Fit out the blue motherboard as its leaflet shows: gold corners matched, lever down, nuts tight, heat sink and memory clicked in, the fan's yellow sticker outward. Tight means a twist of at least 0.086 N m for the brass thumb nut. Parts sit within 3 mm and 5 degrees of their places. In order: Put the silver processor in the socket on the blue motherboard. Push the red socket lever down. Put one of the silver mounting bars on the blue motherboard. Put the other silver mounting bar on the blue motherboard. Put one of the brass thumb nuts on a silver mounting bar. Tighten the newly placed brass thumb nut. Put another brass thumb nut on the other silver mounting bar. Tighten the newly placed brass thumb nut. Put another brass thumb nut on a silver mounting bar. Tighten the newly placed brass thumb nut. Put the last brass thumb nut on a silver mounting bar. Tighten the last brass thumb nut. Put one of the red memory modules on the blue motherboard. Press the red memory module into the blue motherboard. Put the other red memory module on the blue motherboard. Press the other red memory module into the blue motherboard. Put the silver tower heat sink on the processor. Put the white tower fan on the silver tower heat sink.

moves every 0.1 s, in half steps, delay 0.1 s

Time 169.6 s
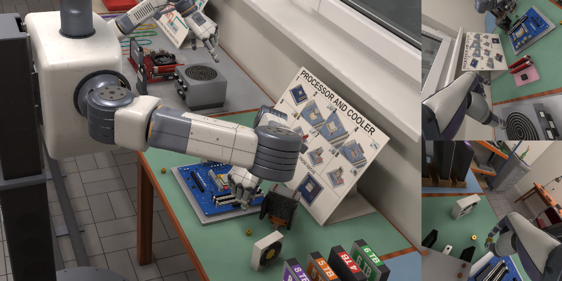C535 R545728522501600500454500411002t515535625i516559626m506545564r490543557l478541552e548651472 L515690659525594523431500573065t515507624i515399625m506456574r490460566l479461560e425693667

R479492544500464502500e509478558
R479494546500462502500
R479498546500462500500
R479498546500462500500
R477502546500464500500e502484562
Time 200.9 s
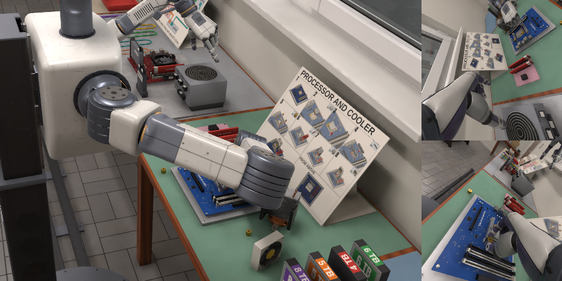C535 R532738551500600500469500595003t515534624i516559625m507545565r490542557l478542552e542657454 L515690659525594523431500573065t515507624i515399625m506456574r490460566l479461560e425693667

Rt502504499i501494498
Rt500501500i500498500
Rt500499500i500501500
Rt500497500i500503500
Rt500495500i499505500
Rt500496500
Rt500498500i499504500m500500502r500500502l500500502
Rt500499500m500498504l500500503
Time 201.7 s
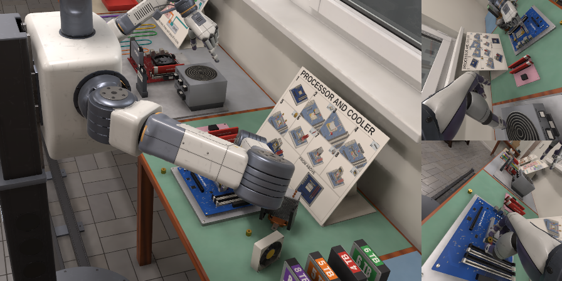C535 R532738551500600500469500595011t515529624i515564626m507545565r490542557l478542552e542657454 L515690659525594523431500573065t515507624i515399625m506456574r490460566l479461560e425693667

Rm500498505r501497504l501498505
Rm500498504r500498504l500499503
R500500500500496500500m500499503r500499502
R500500500500476500500m500500502r500500502l500500502
R500500500498450500500m500500502r500500502
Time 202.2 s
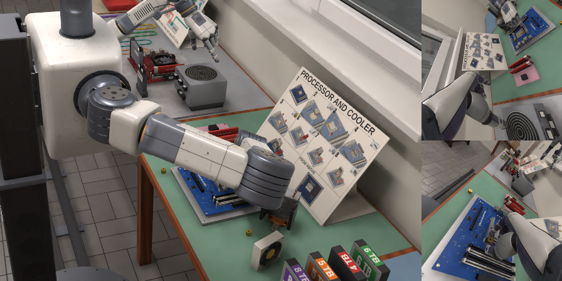C535 R532738551500600500466500594011t515528624i515566626m507542571r490540562l478540557e542657455 L515690659525594523431500573065t515507624i515399625m506456574r490460566l479461560e425693667

R500500500498424500500
R500500502500406500500m499501502r500500502
R500500502501392502500r500500502l501499501
R500500502500390502500
R500500500500390502500m500501501
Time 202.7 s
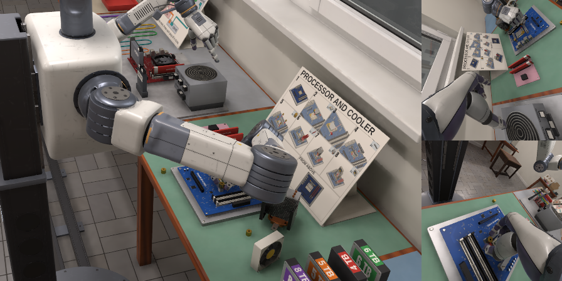C535 R532738551500600500410500543011t515528624i515566626m506543573r490540565l479539559e547663471 L515690659525594524431500573065t515507624i515399625m506456574r490460566l479461560e425693667

R500500500498388500500m500501501e517496605
R502500500498390500500m500501501
R502500500498390500500
R502502500498390500500
R502502500499390498500
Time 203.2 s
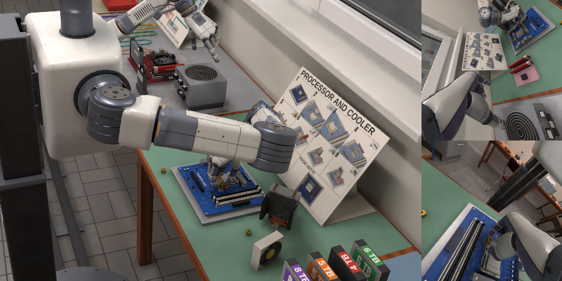C535 R532738551499600500415500447012t515528624i515566626m506543574r490540566l479539560e549662495 L515690659525594524431500573065t515507624i515399625m506456574r490460566l479461560e425693667

R502500500499390498500
R500500500499388498500e495472558
R502500500500388498500
R502500500500388500500
R500500498498390500500
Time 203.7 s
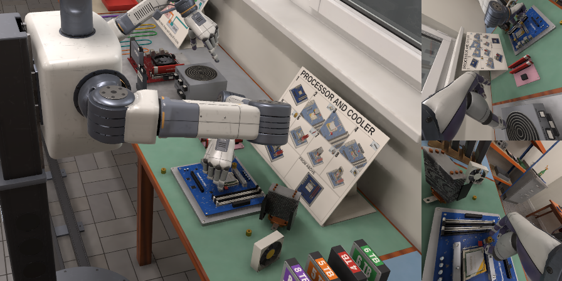C535 R532738551500600500499500400012t515528624i515566626m506543574r490540566l479539560e548655508 L515690660525594523431500573065t515507624i515399625m506456574r490460566l479461560e425693667

R500500500498390500500
R500500500500390500500
R500500500500392500500e501454494
R500500500500392500500
R500498500500390500500
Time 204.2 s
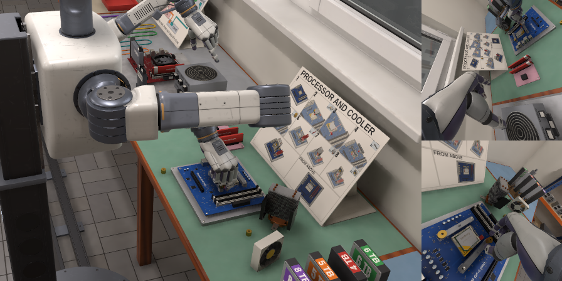C535 R532739551500600499584499445012t515528624i515566626m506543574r490540566l479539560e548645508 L515690659525594523431500573065t515507624i515399625m506456574r490460566l479461560e425693667

R500498500500390500500e506466446
R498500500500392502500e512496406
R499500498500408502500e510520385
R500500498502428500500e504532386
R502500500502448499500e499530409
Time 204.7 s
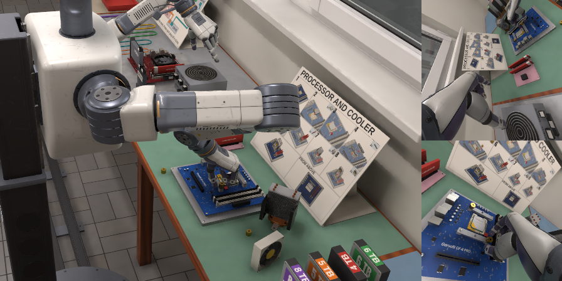C535 R532738551500600498594500534012t515528624i515566626m506543574r490540566l479539560e550644486 L515690659525594523431500573065t515507624i515399625m506456574r490460566l479461560e425693667

R502502500502462500500e494526431
R502502500502478500500
hold
hold
hold
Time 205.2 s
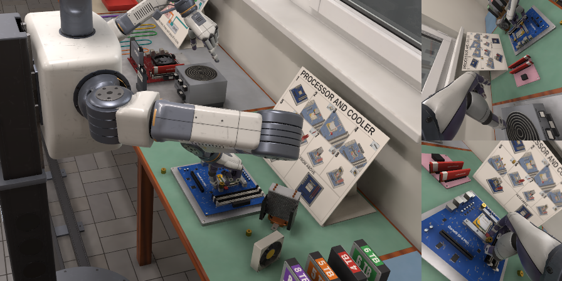C535 R532738551501600500583500555012t515528624i515566626m506543574r490540566l479539560e549647477 L515690659525594523431500573065t515507624i515399625m506456574r490460566l479461560e425693667

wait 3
Rt500504501i501494500
hold
Rt500504500i501493500
Rt500506500i500494500
Rt500506500i500497500
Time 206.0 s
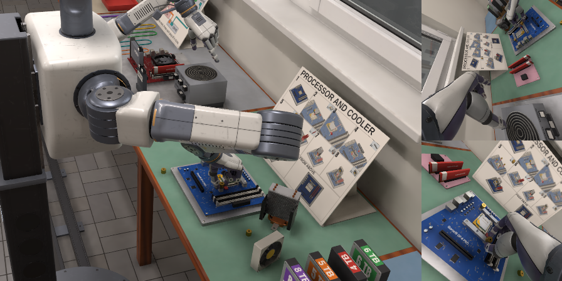C535 R532738551500600500584500555004t515532625i516560626m506544574r490540566l479539560e549647477 L515690659525594523431500573065t515507624i515399625m506456574r490460566l479461560e425693667

Rt500502499i500496499
Rt500506497i501492497m500500498r500500498l500500498
Rt501507497i502490497m500500497r500500497
R500500500500510500500t501509498i502490497m500500497l501500497
R500500500500532500500m500500497r500500497
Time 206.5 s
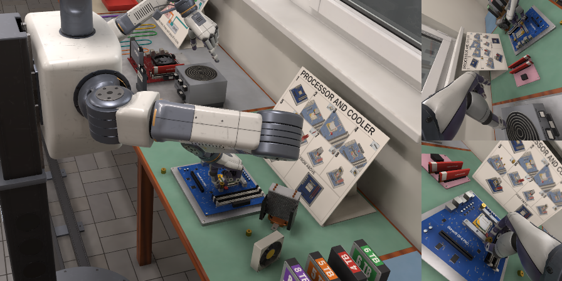C535 R532738551501600500584500554003t515533624i516559626m506544572r490540564l479539558e549648477 L515690659525594523431500573065t515507624i515399625m506456574r490460566l479461560e425693667

R500500500500558500500t500509498m500500497r500500497l501501497
R500500500500584500500m500500497
R500502500498598500500m500500497r500500497l500500498
R500502500498604500500t502509497m500500497r500501498l500500498e497550575
R498500500498604500500e494512585
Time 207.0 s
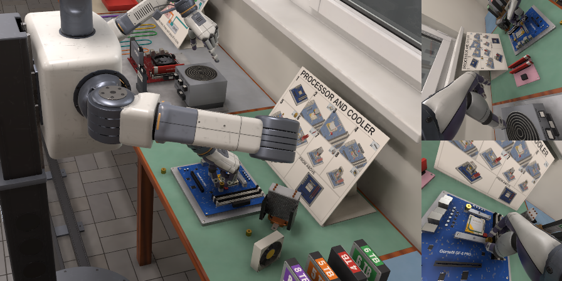C535 R532739551500600500598500481002t513533625i517558626m506544567r490540559l479540554e550660492 L515690659525594523431500573065t515507624i515399625m506456574r490460566l479461560e425693667

R498500500498604500500t504509498m500500497r500501499l500501499e496468587
R500500500499604498500e494454579
R500500500500604498500r499501499l500501499e491472555
R500500500500604500500e493494529
R502500500502606500500t507509498r500501499e497498512
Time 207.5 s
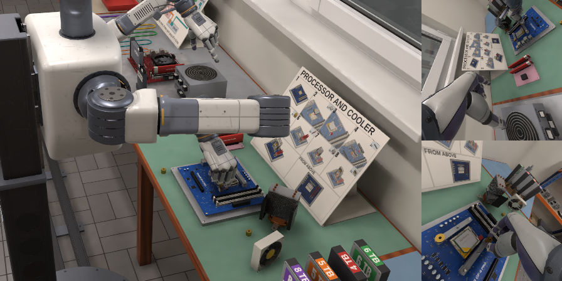C535 R532739551501600499551499414002t510534624i517558626m506544564r490541558l478541553e548654509 L515690660525594523431500573065t515507624i515399625m506456574r490460566l479461560e425693667

R501500502502606500500
R505500505500606498500
R507500504500604500500e505518468
R508500500502606499500
R509500498502606499500
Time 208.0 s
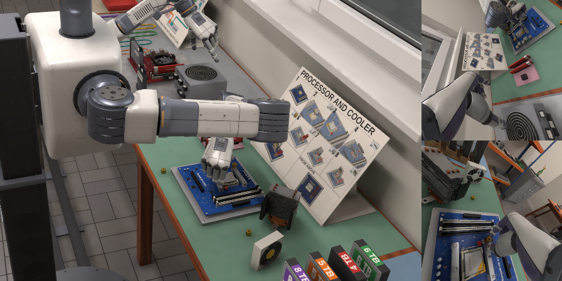C535 R531738551500600499460499408000t511536624i516558626m506544564r490542557l478541552e549658503 L515690660525594523431500573065t515507624i515399625m506456574r490460566l479461560e425694667

R507500497502606499500
R507500497502604499500e501526416
R507502496500606498500
R506502493500606498500
R506500493502606499500
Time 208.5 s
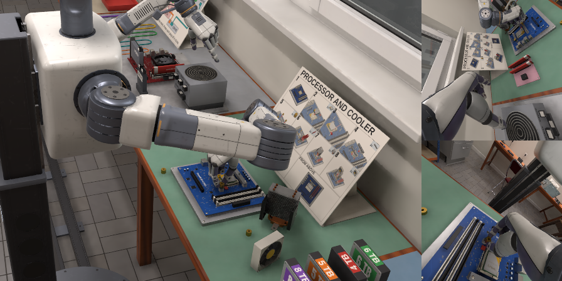C535 R531739552501600498401500489000t511535624i516557626m506544564r490542557l478541552e549663484 L515690660525594523431500573065t515507624i515399625m506456574r490460566l479461560e425693667

R504500493502606499500
R502500492502606499500e481488399
R502500492502606499500
R500500492500604498500
R500502492500594498500
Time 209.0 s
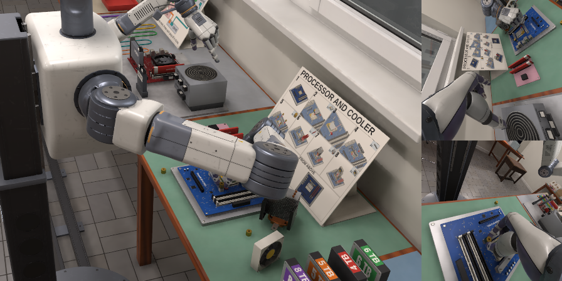C535 R532738552500600499426501568000t512535624i516558626m506544564r490542557l478541552e545660461 L515691660525594523431500573065t515507624i515399625m506456574r490460566l479461560e425693667

R497502493502578499500
R497502493502556499500
R495502495502528499500
hold
hold
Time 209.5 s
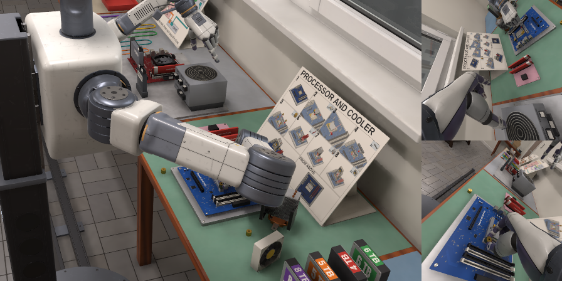C535 R532738551500600500470500595000t512535624i516558626m506544564r490542557l478541552e542656455 L515691659525594523431500573065t515507624i515399625m506456574r490460566l479461560e425693667

Rt506506498i500493498
Rt503502499i500497499
Rt500499500i500501500
Rt500497500i500503500
Rt500496500i500505500
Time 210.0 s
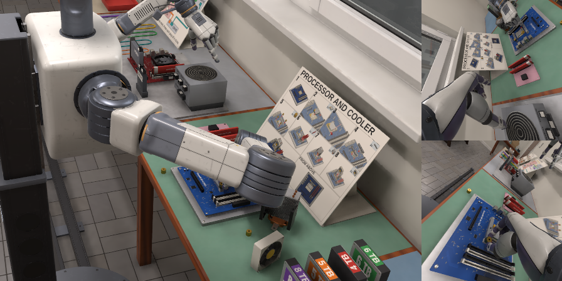C535 R532738551500600500470500595004t511533624i516559626m506544564r490542557l478541552e542656455 L515690659525594523431500573065t515507624i515399625m506456574r490460566l479461560e425693667

Rt502493500i499508499m500499503r500499502l500499502
Rt503495500i499508499m500499505r500499504l501498503
Rt503497500i499507500m500500504l501498506
R502500500500498500500t502500500m500500502
R502500500500480500500m500500502r500500502
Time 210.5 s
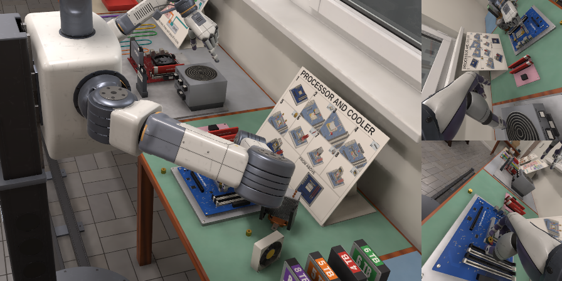C535 R532738551500600500469501595013t514527624i515568625m506543569r490541561l479539558e542656455 L515690659525594523431500573065t515507624i515399625m506456574r490460566l479461560e425693667

R502500500500456500500m500500502r500500502
R500502500500428500500m500500502l500500501
R500502500500408500500i500499500m500500502r500500502l500500501
R500500500500396502500i500498500m500500502
R500500502500390502500i500497500m500500502r500500502
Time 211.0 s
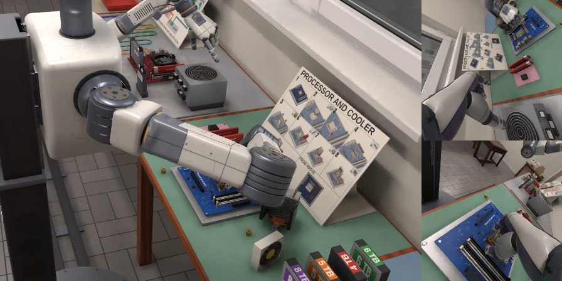C535 R532739551501600500423501564013t514528624i515569625m506543571r490541564l479539559e546661465 L515690659525594524431500573065t515507624i515399625m506456574r490460566l479461560e425693667

R500500502500388500500m500500502
R500500502498388500500i500498500r500499501
R502500500498390500500m500501502
R502500500498388500500
R502500500499390498500
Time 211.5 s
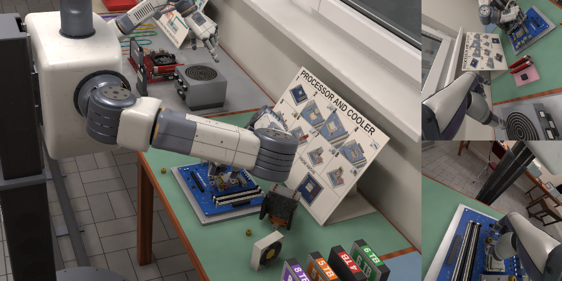C535 R532739551500600500405500469012t514528624i515566625m507543574r490540566l479539559e549663489 L515690659525594524431500573065t515507624i515399625m506456574r490460566l479461560e425693667

R502500500499388498500
R502500499499390498500
R502500499499390498500
R502500500499390498500e495472548
R502500500498388500500
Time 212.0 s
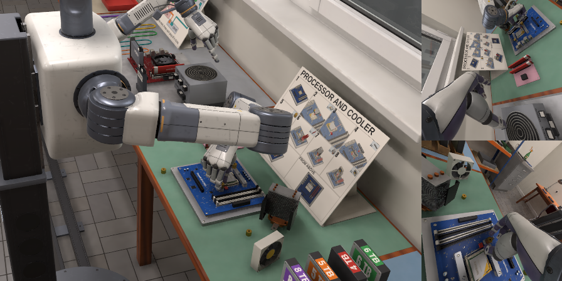C535 R532738551500600500474500403012t514528624i515566625m507544574r490540566l479539559e549658505 L515690659525594523431500573065t515507624i515399625m506456574r490460566l479461560e425693667

R500500500498388500500
R500502500500390500500
R500500500500392500500e501460506
R500500500500390500500
R500500500500390500500e505462477
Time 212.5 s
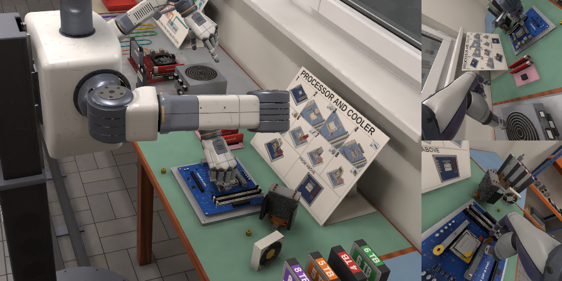C535 R532739551500600499569499427012t515528624i515566625m507544574r490540566l479539559e548649509 L515690659525594523431500573065t515507624i515399625m506456574r490460566l479461560e425693667

R500500500500392500500
R500500500500392500500
R498500500500392502500e508478422
R498500500500406502500e509514393
R500500498502426500500e504532388
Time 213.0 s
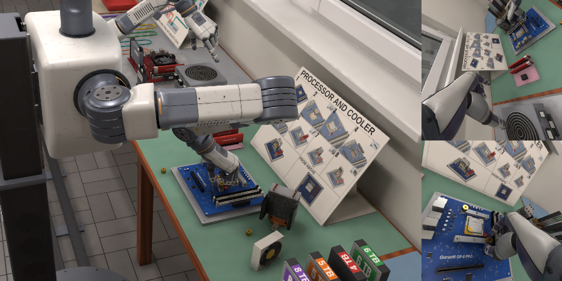C535 R531739551500600498598500518012t515528624i515566625m507544574r490540566l479539559e550643493 L515691660525594523431500573065t515507624i515399625m506456574r490460566l479461560e425693667

R502500499502444500500e498530403
R502502499502458500500e493526424
R502502500502476500500
hold
hold
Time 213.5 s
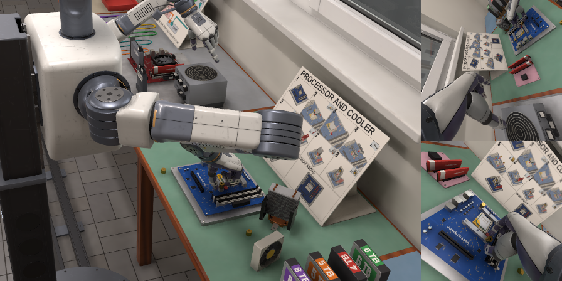C535 R532739551500600499584500555012t515528624i515566625m507544574r490540566l479539559e549647477 L515690659525594523431500573065t515507624i515399625m506456574r490460566l479461560e425694667

hold
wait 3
Rt500504500i500495500
hold
Rt500504500i500495500
Rt500504500i501495500
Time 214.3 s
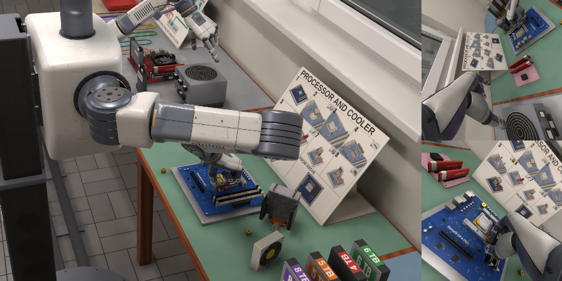C535 R532739551500600500584500554006t515532624i515561626m507544574r490540566l479539559e549647477 L515690659525594523431500573065t515507624i515399625m506456574r490460566l479461560e425693667

Ri501495500
Rt500504500i500499500
Rt500503499i500496498m500500499
R500500500t501506498i501492497m500500497r500500498l500500498
R500500500500506500500r500500497l501500497
R500500500500526500500t501507498i501492498m500500497
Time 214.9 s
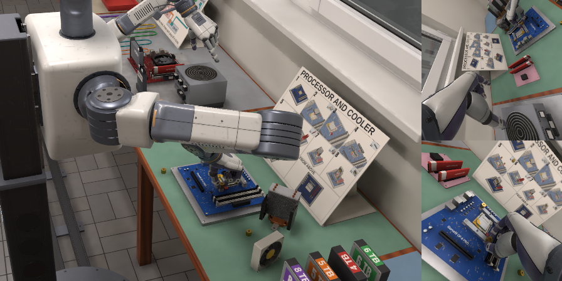C535 R532739551500600500585500553003t515534624i516559625m507544572r491540564l479539558e549648478 L515690659525594523431500573065t515507624i515399625m506456574r490460566l479461560e425694667

R500500500500550500500m500500497r500500497l501501497
R500500500500574500500m500500497r500500497
R500500502500590498500m500500497l500500498
R500500502499598498500m500500497r500501497l500500498
R500500500498598500500e496532569
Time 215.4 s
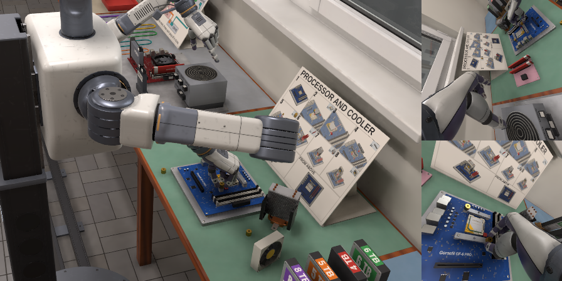C535 R532739551500600500599500489003t514533624i516559625m507544568r491540560l479539554e550659491 L515690659525594523431500573065t515507624i515399625m506456574r490460566l479461560e425693667

R500500500498600500500m500500497r499501498l500501499e495490581
R500500500498600500500e495456583
R500500502499600498500e492464570
R501500502500600498500t502507498r500501499l500501499e495480540
R502500500500600500500e496484524
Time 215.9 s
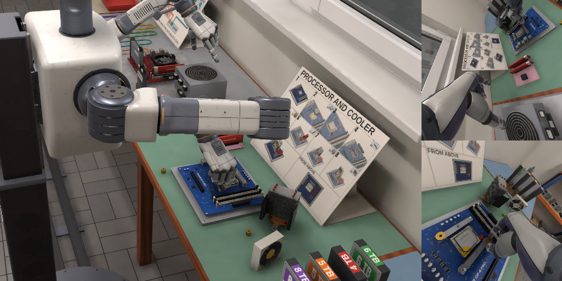C535 R531739551501600499554499416003t511534624i516559625m507544565r490541558l479541553e548655508 L515690660525594524431500573065t515507624i515399625m506456574r490460566l479461560e425693667

R503498503500594500500t507507499r500501499e497494512
R505498503500580500500
R505500503502558499500
R506500501502530499500
R508502502500510500500
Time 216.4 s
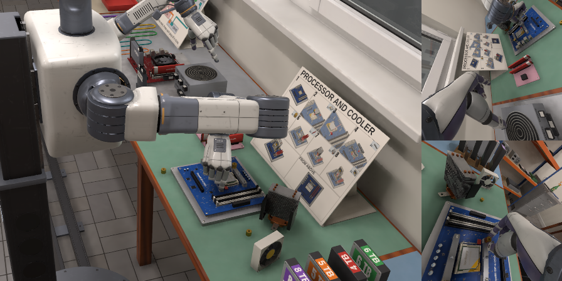C535 R531739551500600499497499400000t511536624i516558625m507544565r490542557l478541552e548656508 L515690659525594523431500573065t515507624i515399625m506456574r490460566l479461560e424693667

hold
hold
R508502500500516498500t509507498i501491497
R508502500500532498500t510514495i503484494
R508502500500540498500t511520492i504479491r500501500
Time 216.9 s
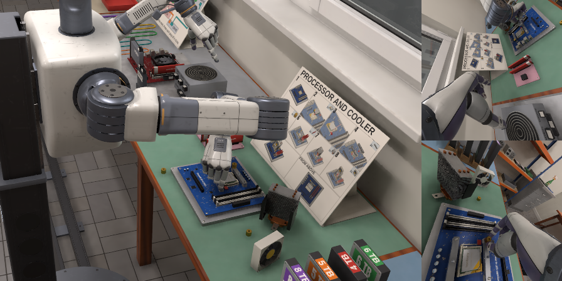C535 R531739551500600499482499402000t512537623i516558625m507544565r490542557l478541552e548657507 L515690659525594523431500573065t515507624i515399625m506456574r490460566l479461560e424693667

R511502498502540499500i504479491m500501499r500501499l500500499
R511500498502540499500t510520492i503478491m500501498
R513500499500540500500
R513500497500540500500t511520492i503478490
R515500497500538498500i499477488l500501500
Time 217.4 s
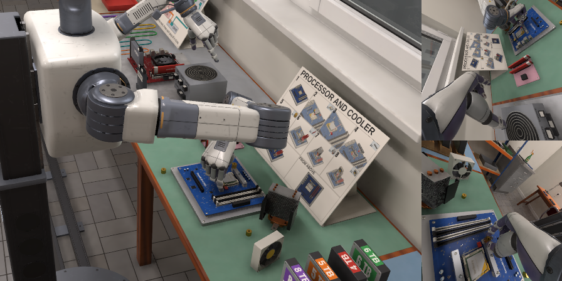C535 R530739551499600499452499412000t510538623i521556626m507545563r490543556l478541551e549659503 L515690659525594523431500573065t515507624i515399625m506456574r490460566l479461560e424693667

R515500497500526498500t514519492i499477489
R511500496500510498500t515520492i504480492
hold
hold
R512502495500516498500
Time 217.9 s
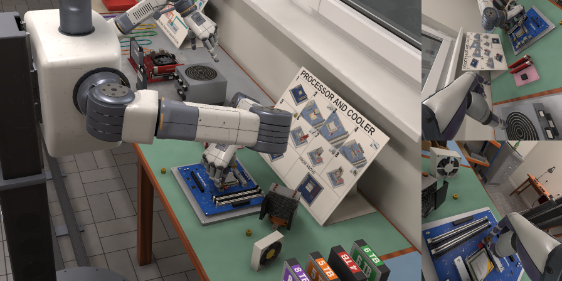C535 R531739552500600499443499418000t514537623i516557626m507545563r490543556l478542551e549660501 L515690660525594523431500573065t515507624i515399625m506456574r490460566l479461560e424692667

R512502493500532498500
R512502491500540498500
R512502491500542498500
R512502491500542498500
R513500489500538498500
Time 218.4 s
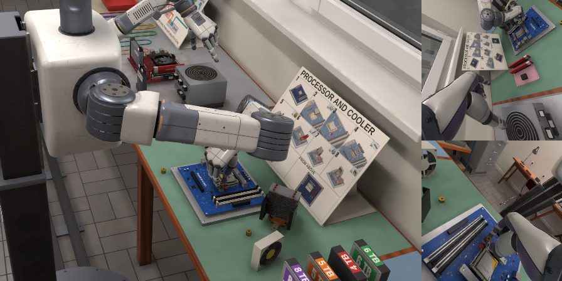C535 R531739552500600500419500441000t514537624i516557626m507545563r490543556l478542551e549661495 L515690660525594523431500573065t515507624i515399625m506456574r490460566l479461560e424693667

R513502489500524500500
R511502490498510500500
hold
hold
R511502488500516498500
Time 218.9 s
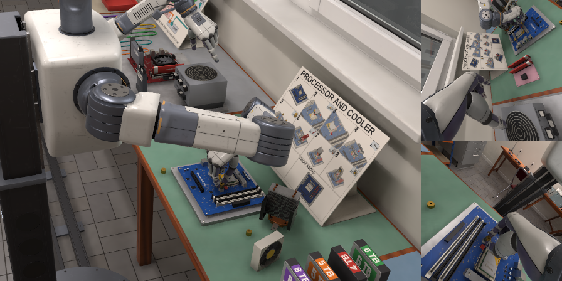C535 R531739552499600499413499450000t514537624i516558626m507545563r490543556l478542551e549662493 L515691660525594523431500573065t515507624i515399625m506456574r490460566l479461560e424693667

R511502486500532498500
R511502486500540498500
R510502486499542498500
R510502486499540498500
R510502486499538498500t503520492i504477489
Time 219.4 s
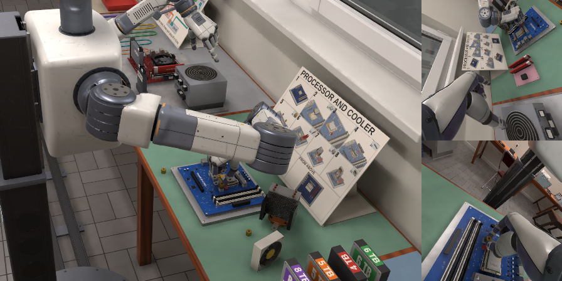C535 R532739552500600500402500480000t514537623i516558626m507545563r490543556l478542551e549663486 L515691660525594523431500573065t515507624i515399625m506456574r490460566l479461560e424693667

R508502485500524500500
R508502485500510500500
Rt510518493
hold
R511498490t510514496i500481492r500501499
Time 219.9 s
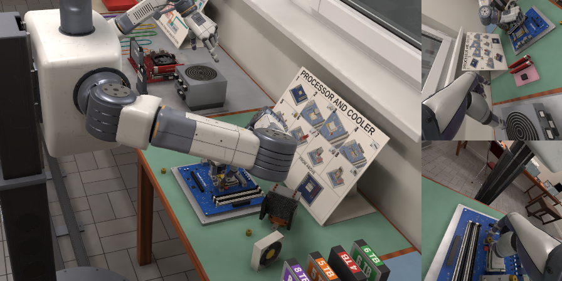C535 R531739551499600499400499491000t506540622i519556625m507545563r490543556l478542551e549663482 L515691660525594523431500573065t515507624i515399625m506456574r490460566l479461560e424693667

R511490490t510509497i499485494e502482492
R508482492t510507499i500488496
R508476494t510505499i502489496
R508476494t509504500i501490497
R507486497t504501500r500499500
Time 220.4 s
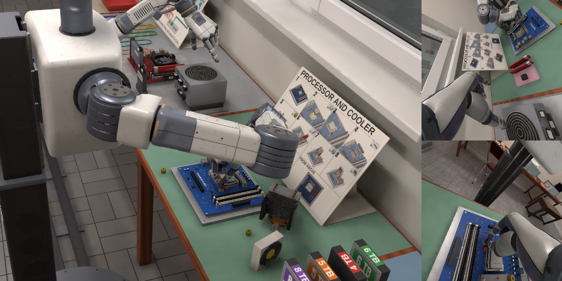C535 R532735550500600499400500491000t513541622i517552624m507545563r490544556l478542551e549660481 L515690659525594523432500573065t515507624i515399625m506456574r490460566l479461560e424692667

Rt502500500i500498499m500500501r500499501l501499500
Rt502499502i500500502m499498511r500497510l501497508
Rt502500502
Rt502491501i499507501m500500505r500499505l500499504
Rt501489500i499513499m500501503r500500502l500500502
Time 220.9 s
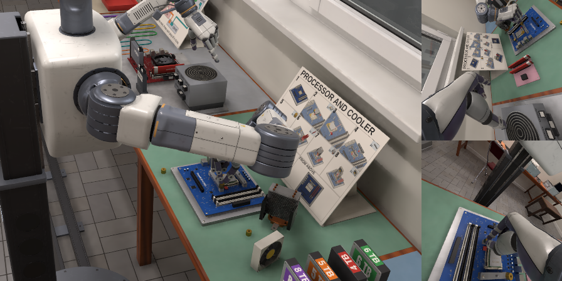C535 R533734550500600499400500491000t515536624i516554626m506544572r490541564l478539558e549659481 L515690659525594523431500573065t515507624i515399625m506456574r490460566l479461560e424692667

Rr500500501
hold
Rt500498500
Ri499501500
hold
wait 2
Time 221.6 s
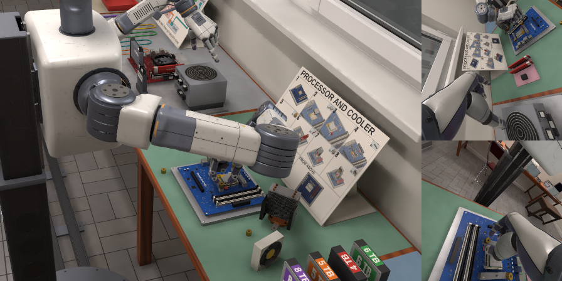C535 R533734550500600499400500491012t515528624i515565625m506544574r490540566l478539559e549659481 L515690659525594523431500573065t515507624i515399625m506456574r490460566l479461560e424692667

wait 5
R500500500500496500500
R500500500500476500500
R500500500500450500500
R500500500500422500500
R500500500500406500500
R500500502498414500500
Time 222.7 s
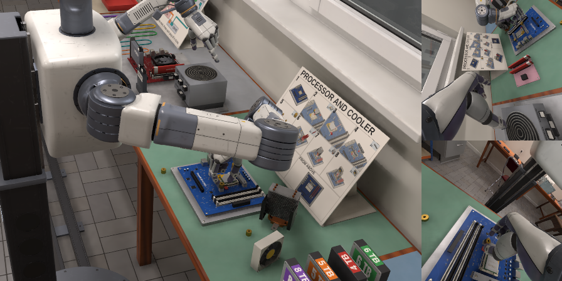C535 R533734550500600500418500443012t515528624i515565625m506544574r490540566l478539559e550659492 L515690659525594523431500573065t515507624i515399625m506456574r490460566l479461560e424692667

R500500502498430500500
R498508501498456500500
R496518501500472500500
R496522501500482500500
R497520503500484500500
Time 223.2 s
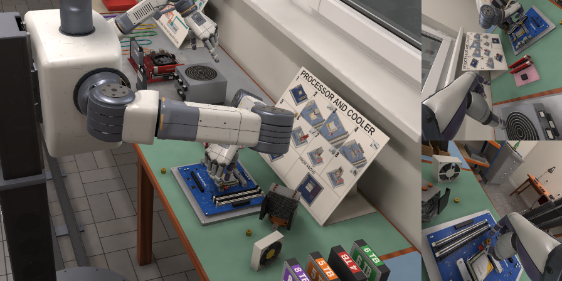C535 R532737550500600500446500416012t515528624i515565625m506544574r490540566l478539559e549659501 L515690659525594523431500573065t515507624i515399625m506456574r490460566l479461560e424692667

R498512501
hold
R500500500
hold
hold
hold
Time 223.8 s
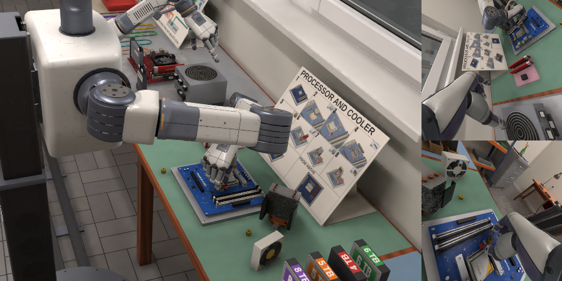C535 R532739551500600499450500413012t515528624i515565625m506544574r490540566l478539559e549660502 L515690659525594523431500573065t515507624i515399625m506456574r490460566l479461560e424692667

hold
Rt500505500i501496500
hold
Ri500496500
Rt500504500i500496500
Rt500504500i500496500
Rt500499500i501496500
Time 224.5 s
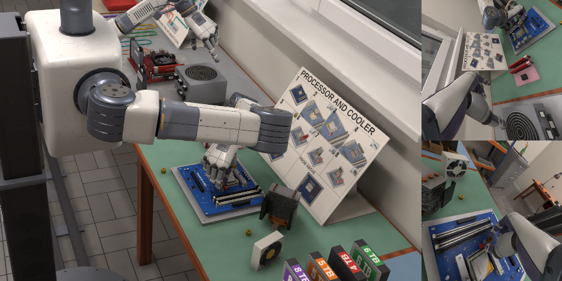C535 R532739551500600499450500413004t515533624i516560625m506544574r490540566l478539559e549660502 L515690659525594523431500573065t515507624i515399625m506456574r490460566l479461560e424692667

Rt500502499i500499499
Rt500506498i500495498m500500498r500500499l501500499
Rt501509498i501494498m500500497r500500497l501500497
hold
Rt501507498m500500497r500500497
Rm500500497r500500497l500500498
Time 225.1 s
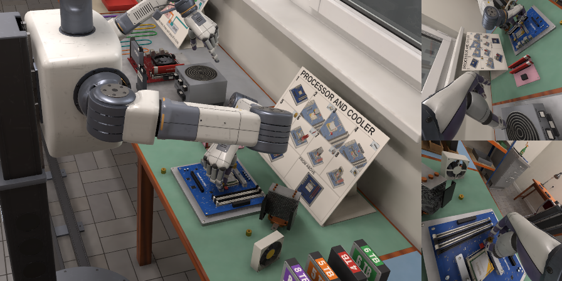C535 R532739551500600499450500413002t515534624i516559625m506544572r490540563l479539557e549660502 L515690659525594523431500573065t515507624i515399625m506456574r490460566l479461560e424692667

Rm500500497l500500498
Rm500500497r500500497l500501498
hold
R500500500500508500500t501512496i501489496m500500497r499501498l500501499
R500500500500524500500t502519493i503482493m500500497l500501499
